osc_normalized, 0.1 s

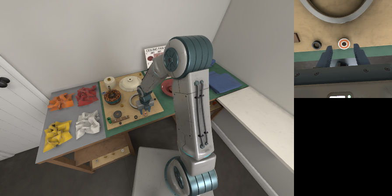R 421 216 56, 0 0 -100, 46 -89 0, 49. Base. Camera 0 158 717, 64 7 -77, 10 -99 0

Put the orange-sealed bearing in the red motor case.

[0.004, -0.001, -0.043, 0.000, 0.000, 0.000, 0.23, 0.000, 0.000, 0.000]
